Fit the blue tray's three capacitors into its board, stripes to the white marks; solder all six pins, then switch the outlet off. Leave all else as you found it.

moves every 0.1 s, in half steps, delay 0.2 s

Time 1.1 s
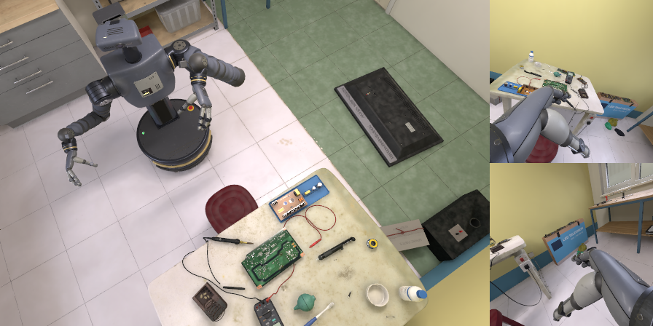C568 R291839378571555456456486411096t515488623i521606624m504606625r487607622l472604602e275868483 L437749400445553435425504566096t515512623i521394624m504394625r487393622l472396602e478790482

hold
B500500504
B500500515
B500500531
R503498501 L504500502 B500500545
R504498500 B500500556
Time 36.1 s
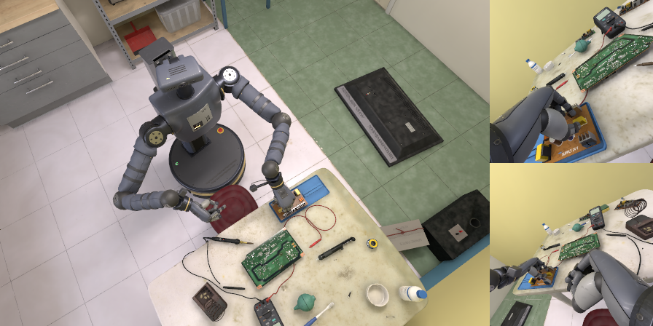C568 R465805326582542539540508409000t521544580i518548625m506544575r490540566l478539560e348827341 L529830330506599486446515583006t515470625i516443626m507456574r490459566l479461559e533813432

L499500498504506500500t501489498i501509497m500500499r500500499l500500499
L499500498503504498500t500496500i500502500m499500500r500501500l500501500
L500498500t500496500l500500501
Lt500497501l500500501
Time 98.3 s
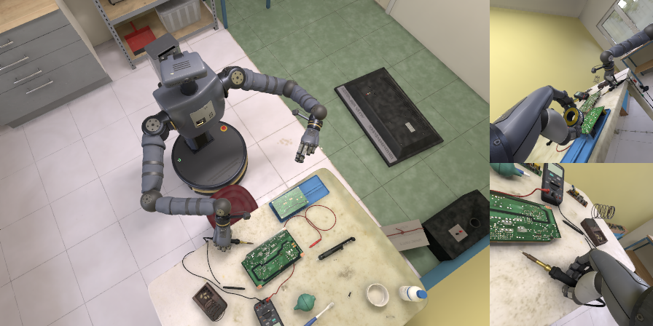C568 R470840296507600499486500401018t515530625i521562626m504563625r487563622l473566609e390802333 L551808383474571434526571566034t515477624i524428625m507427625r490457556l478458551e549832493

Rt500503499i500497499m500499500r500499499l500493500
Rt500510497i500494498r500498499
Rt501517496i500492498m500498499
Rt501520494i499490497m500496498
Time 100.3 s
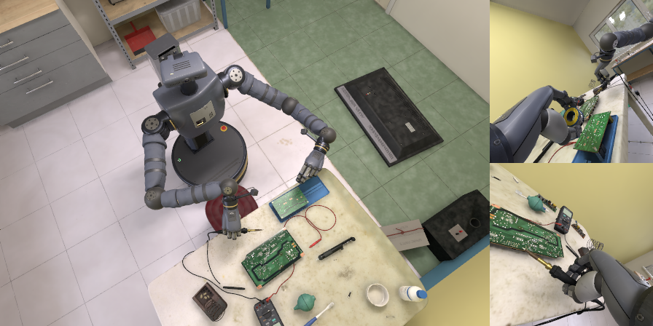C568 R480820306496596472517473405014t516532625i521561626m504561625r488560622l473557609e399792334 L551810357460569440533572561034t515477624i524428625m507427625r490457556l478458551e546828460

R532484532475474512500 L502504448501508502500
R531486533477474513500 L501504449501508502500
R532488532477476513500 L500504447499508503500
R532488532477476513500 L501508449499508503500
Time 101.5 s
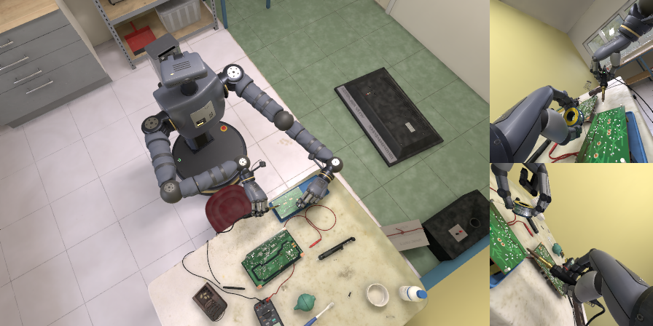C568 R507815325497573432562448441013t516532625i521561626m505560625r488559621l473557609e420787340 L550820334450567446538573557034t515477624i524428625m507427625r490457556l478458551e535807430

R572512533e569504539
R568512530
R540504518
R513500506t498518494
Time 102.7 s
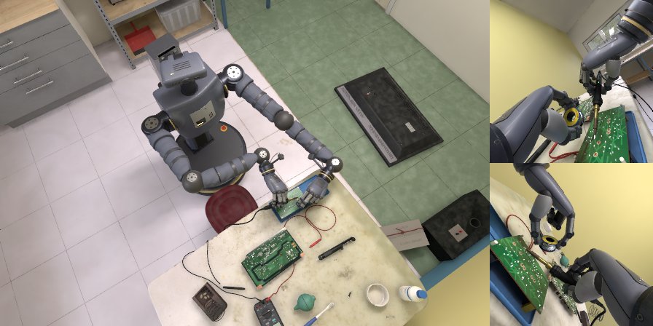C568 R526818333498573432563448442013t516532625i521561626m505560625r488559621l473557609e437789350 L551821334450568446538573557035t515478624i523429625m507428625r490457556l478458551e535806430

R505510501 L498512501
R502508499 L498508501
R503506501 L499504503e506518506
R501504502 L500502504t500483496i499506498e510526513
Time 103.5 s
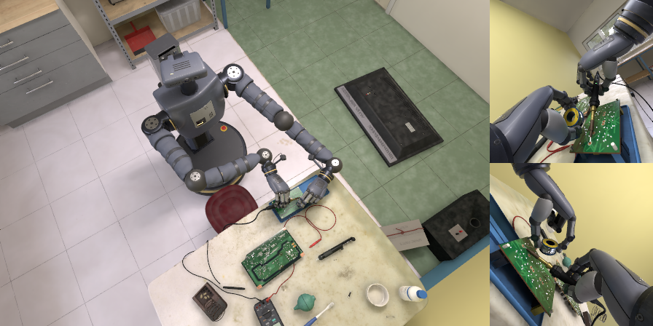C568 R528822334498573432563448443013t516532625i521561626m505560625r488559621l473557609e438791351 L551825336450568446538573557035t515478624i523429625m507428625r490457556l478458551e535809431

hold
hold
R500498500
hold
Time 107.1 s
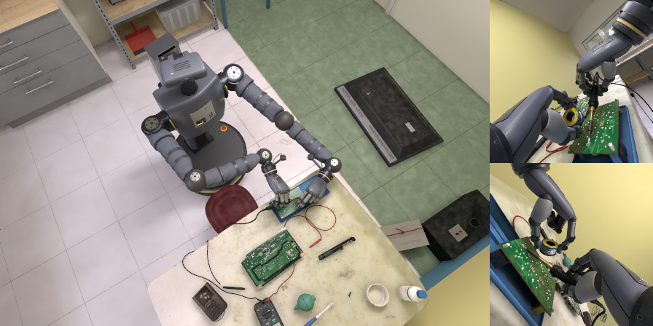C568 R528822334498573432563448443013t516532624i521561626m504560625r488559622l473557609e438791351 L551825336450568446538573557035t515477624i523428625m507427625r490457556l478458551e536812432

hold
hold
hold
Rt497517494i500488496m500496498r500498499
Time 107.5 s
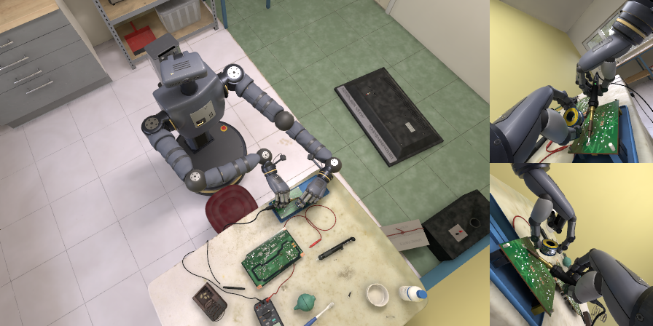C568 R528822334498573432563448443013t516532624i521561626m504560625r488559622l473557609e438791351 L551825336450568446538573557035t515477624i523428625m507427625r490457556l478458551e536812432

hold
hold
hold
hold
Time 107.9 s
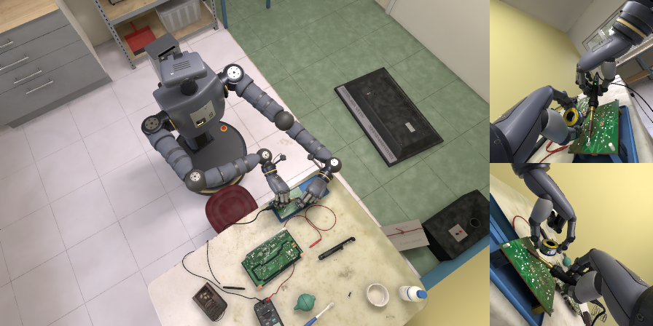C568 R528822334498573432563448443013t516532624i522561626m504560625r488559621l473557609e438791351 L551825336450568446538573557035t515477624i523428625m507427625r490457556l478458551e536812432

hold
hold
R496492500 L501492497
R493484500 L499486494
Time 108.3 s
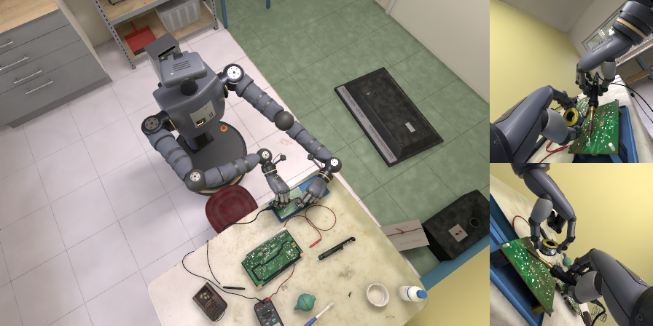C568 R528822334498573432563448442013t516532624i522561626m504560625r488559621l473557609e438791351 L551825336450568446538573557035t515477624i523428625m507427625r490457556l478458551e536812432

R487486494 L491488489
R481496488 L484494488503498501500
R479500484 L480500486503496501500
R480502486499498503500 L481502488
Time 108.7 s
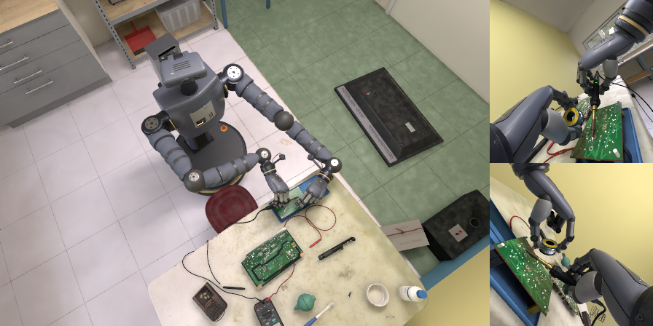C568 R526820333498573432563448443014t515532624i522560626m504560625r487559621l473557609e436790349 L550823334450568446537573557035t516478624i523428625m507428625r490457556l478458551e535811431

L489500493500498500500
R496500498500500500500
hold
hold
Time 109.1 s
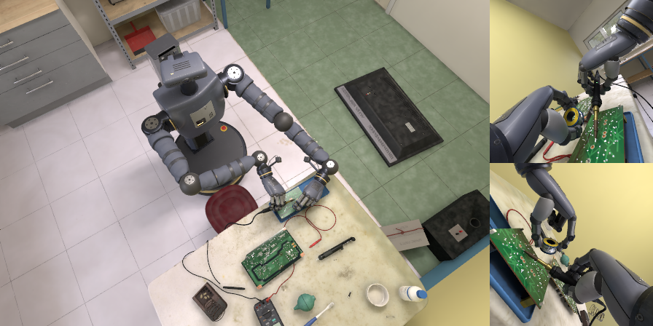C568 R523820331498573431564448443014t515532624i522560626m504560625r487559622l473557609e433790347 L546823332451568446536573559035t516478624i523428625m507428625r490457556l478458551e535814432

hold
L498498501
R502498499 L500500500
R506496499 L502506499
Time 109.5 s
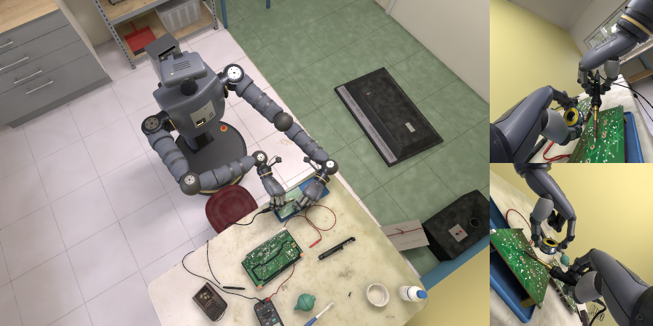C568 R523820331498573431564448443014t515532624i522560626m504560625r487559622l473557609e433790347 L547823332451568446536573559035t516478624i523428625m507428625r490457556l478458551e535814433

R506496499 L499506498
R504500500 L498506501t500484496i500506499m499508497
R503504501t499517495 L498504504
L499502505
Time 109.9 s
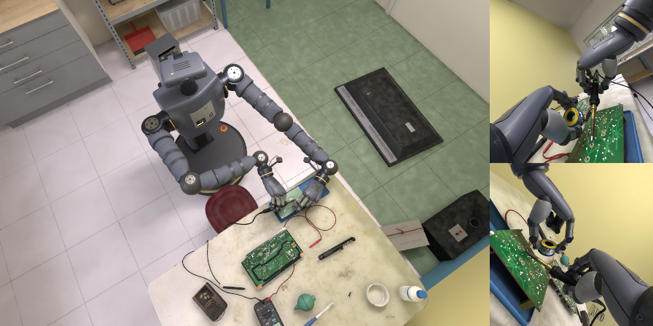C568 R524820330497573432564448443014t515532624i522560626m504560625r487559622l473557609e434790348 L547824332451568446536573559035t516478624i523428625m507428625r490457556l478458551e535815432

R500502500 L498502504
hold
hold
hold
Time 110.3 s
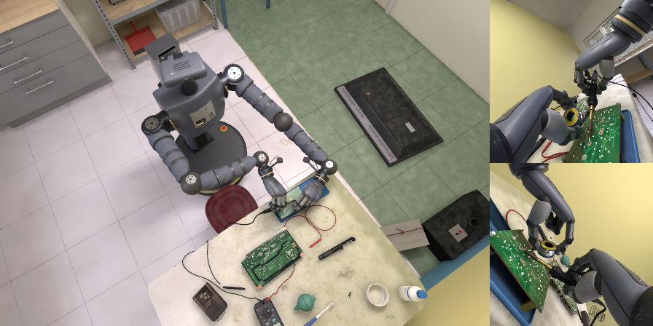C568 R524820330498573431564448443014t515532625i522560626m504560625r487559621l473557609e434791348 L546825332451568446536573558034t515477624i523428625m506428624r490457556l478458551e535816433

hold
hold
hold
hold
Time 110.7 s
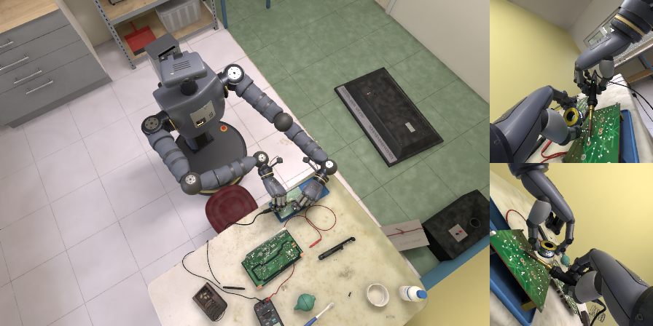C568 R524820330498573431564448443014t515532625i522560626m504560625r487559621l473557609e434791348 L546825332451568446536573559034t515477624i523428625m506427624r490457556l478458551e535816433

hold
hold
hold
hold
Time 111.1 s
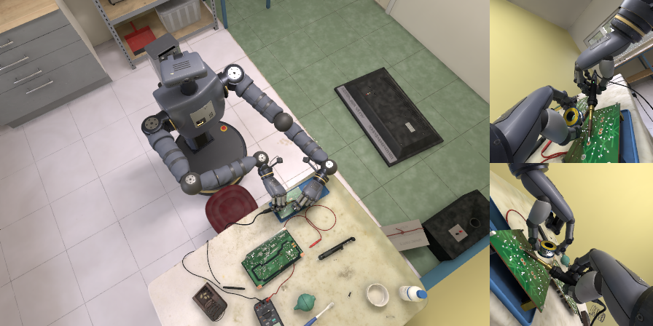C568 R524820330498573431564448443014t515532625i522560626m504560625r487559621l473557609e434791348 L546825332451568446536573559034t515477624i523428625m506427624r490457556l478458551e535816433

hold
hold
hold
hold
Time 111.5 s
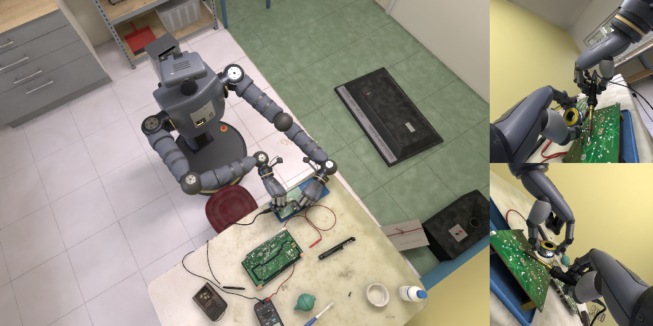C568 R524820330498573431564448443014t515532625i522560626m504560625r487559621l473557609e434791348 L546825332451568446536573559034t515477624i523428625m506427624r490457556l478458551e535816433

hold
hold
Rt500517495m500496499
Lt499484497m500508498
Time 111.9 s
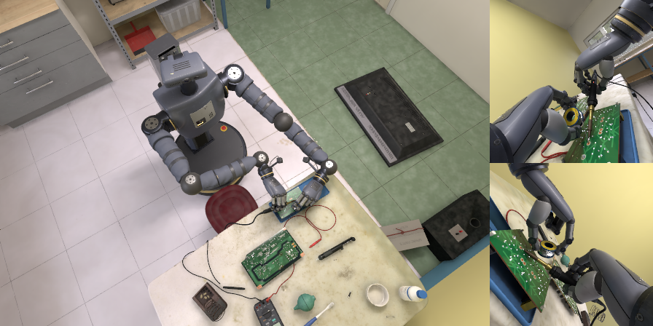C568 R524820330498573431564448443014t515532625i522560626m504560625r487559621l473557609e434791348 L546825332451568446536573559034t515477624i523428625m506427624r490457556l478458551e535816433

hold
hold
hold
hold
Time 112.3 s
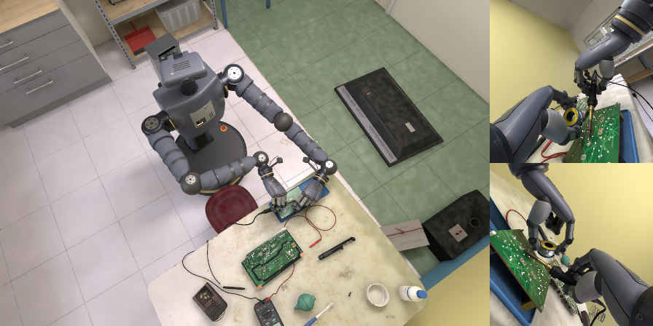C568 R524820330498573431564448443014t516532625i522560626m504560625r487559621l473557609e434791348 L546825332451568446536573559035t514477624i523428625m506427625r490457556l478458551e535816433

hold
hold
hold
hold
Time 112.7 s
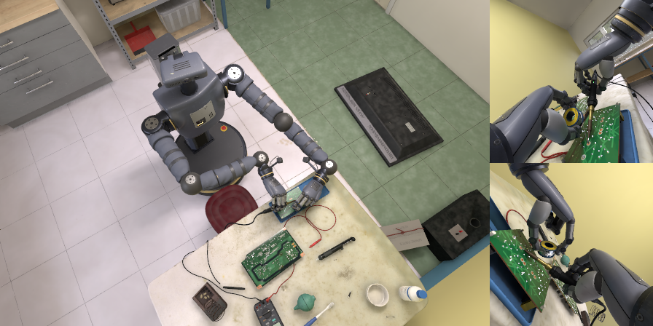C568 R524820330498573431564448443014t516532625i522560626m504560625r487559621l473557609e434791348 L546825332451568446536573559035t514477624i523428625m506427625r490457556l478458551e535816433

hold
Lt501484496i499507499m500509498
hold
hold
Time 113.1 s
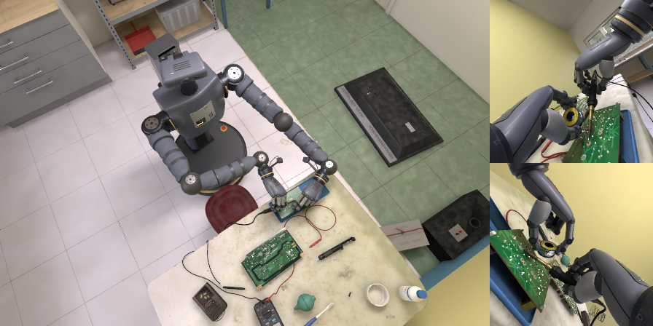C568 R524820330498573431564448443014t516532625i522560626m504560625r487559621l473557609e434791348 L546825332451568446536573559035t514477624i523428625m506427625r490457556l478458551e535816433

R499494503
R498492504
L498498501
R500500500
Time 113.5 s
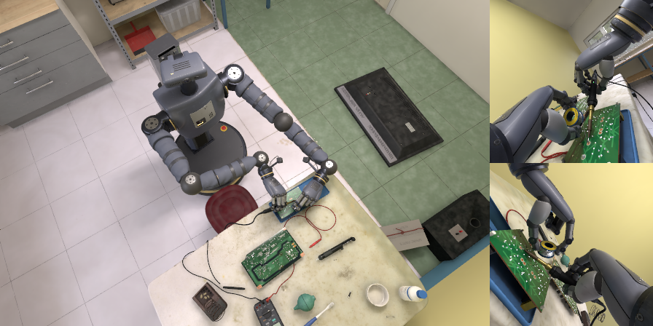C568 R524820330498573431564448443014t516532625i522560626m504560625r487559621l473557609e434790348 L546825332451568446536573559035t514477624i523428625m506427625r490457556l478458551e535816433

R501504502 L499500503
R501506502
hold
R500502500
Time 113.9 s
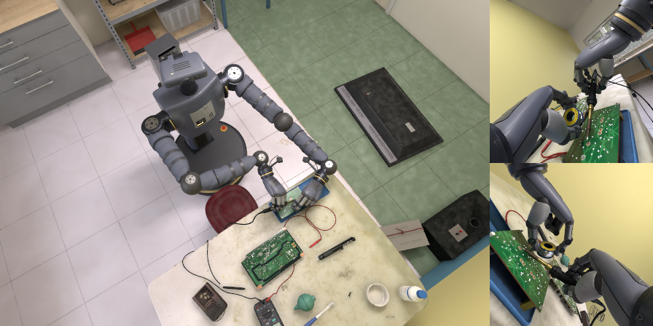C568 R524820331498573431564448443014t516532625i522560626m504560625r487559621l473557609e434791348 L546825333451568446536573559034t514477624i523428625m506427625r490457556l478458551e536817434

hold
Lt502485496
hold
hold
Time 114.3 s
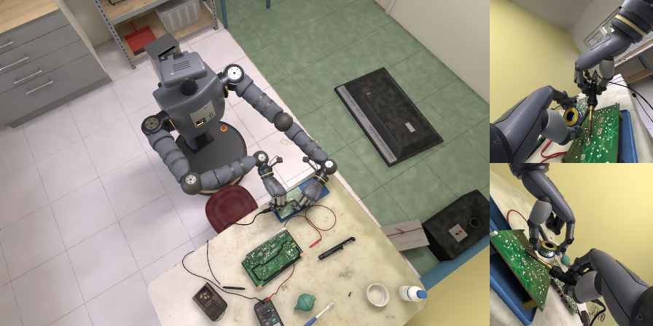C568 R524821331498573431564448443014t516532625i522560626m504560625r487559621l473557609e434791348 L546825333451568446536573559034t514477624i523428625m506427625r490457556l478458551e536817434

hold
hold
hold
hold
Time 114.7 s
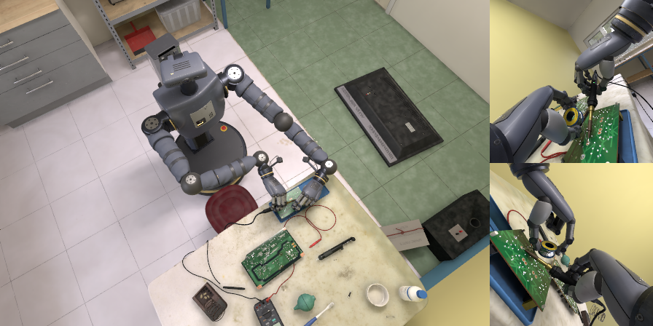C568 R524821331498573431564448443014t516532625i522560626m504560625r487559621l473557609e434791348 L546825333451568446536573559035t514477624i523428625m506427625r490457556l478458551e536817434

hold
hold
hold
hold
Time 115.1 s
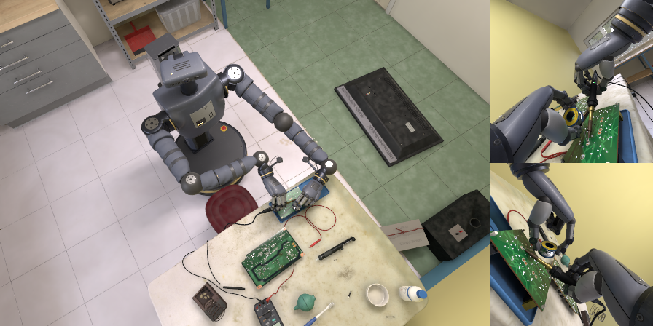C568 R524821331498573431564448443014t516532625i522560626m504560625r487559621l473557609e434791348 L546825333451568446536573558035t514477624i523428625m506427625r490457556l478458551e536817434

hold
hold
hold
hold
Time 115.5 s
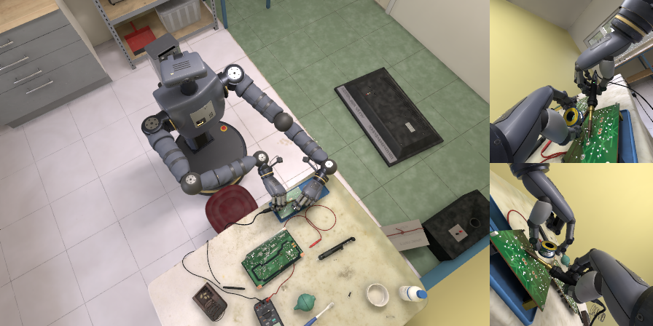C568 R524821331498573431564448443014t516532625i522560626m504560625r487559621l473557609e434791348 L546825333451568446536573558035t514477624i523428625m506427625r490457556l478458551e536817434

hold
hold
hold
hold
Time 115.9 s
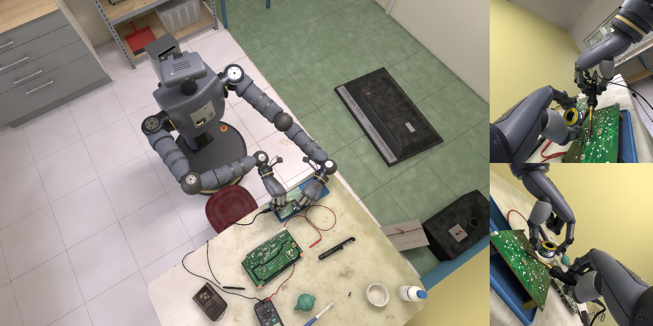C568 R524821331498573431564448443014t516532625i522560626m504560625r487559621l473557609e434791348 L546825333451568446536573558035t514477624i523428625m506427625r490457556l478458551e536817434

Lt503484496
hold
hold
hold
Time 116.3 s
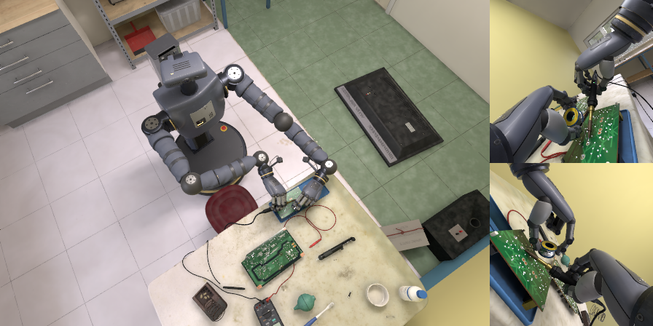C568 R524821331498573431564448443014t516532625i522560626m504560625r487559621l473557609e434791348 L546825333451568446536573558034t515477624i523428625m506427625r490457556l478458551e536817434

hold
hold
hold
hold
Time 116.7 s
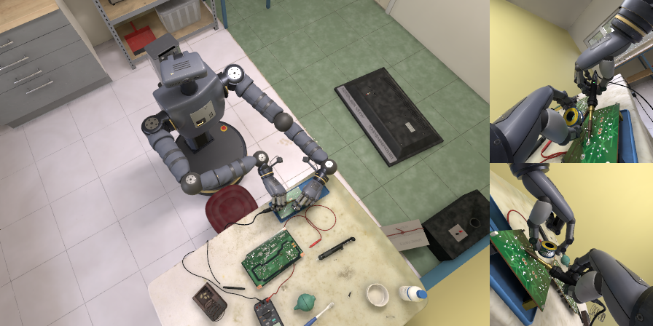C568 R524821331498573431564448443014t516532625i522560626m504560625r487559621l473557609e434791348 L546825333451568446536573558034t515477624i523428625m506427625r490457556l478458551e536817434

hold
hold
hold
hold
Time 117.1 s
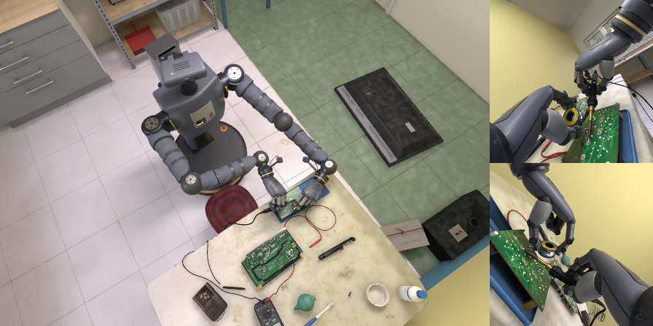C568 R524821331498573431564448443014t516532625i522560626m504560625r487559621l473557609e434791348 L546825333451568446536573558034t515477624i523428625m506427625r490457556l478458551e536817434

hold
hold
R496492500 L501492497
R491486501e494484497 L499486494
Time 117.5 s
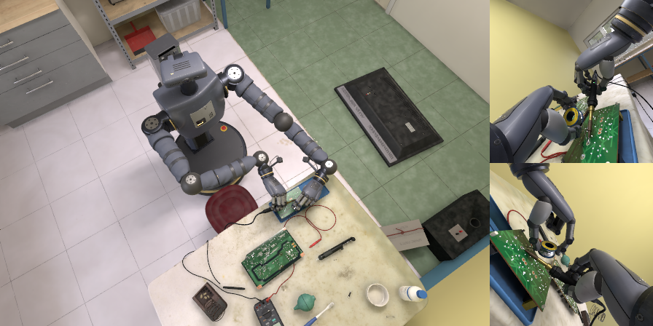C568 R524821331498573431564448443014t516532625i522560626m504560625r487559621l473557609e434791348 L546825333451568446536573558034t515477624i523428625m506427625r490457556l478458551e536817434

R480488502501500497500 L487486498500498500500
R472496504 L479494503498498501500
R468504505501502497500 L473500506
R470506504501502497500 L471500505497498499500
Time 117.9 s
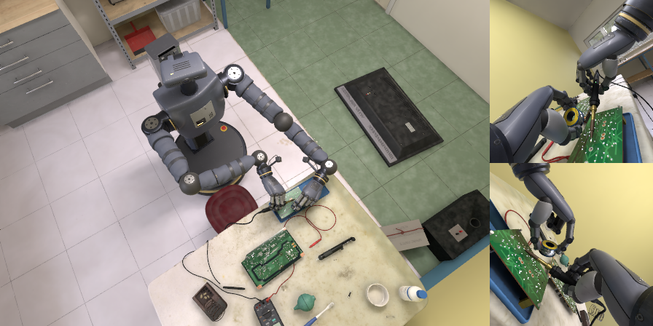C568 R521819331498573432563448443014t516532625i522560626m504560625r487559621l473557609e431789346 L544823332451568445536573559034t516477624i523428625m506427625r490457556l478458551e536819435

R480502502 L481500504
L492500502498500501500
R500500500500500500500 Lt500485496
hold
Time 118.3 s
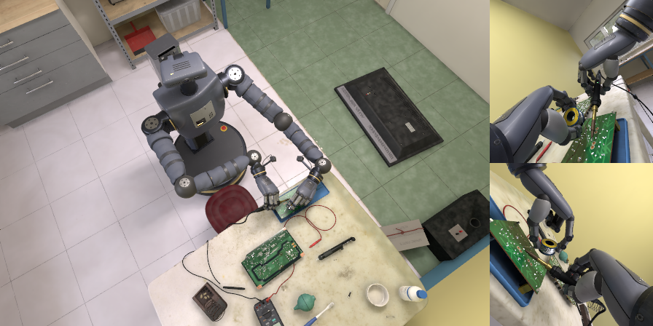C568 R516820332499573432562447442014t516532625i522560626m504560625r487559621l473557609e428790344 L540823333452567444535573558034t516477624i523428625m506427625r490457556l478458551e536825439

hold
hold
R500500500 L503502501
R500502500 L504506500
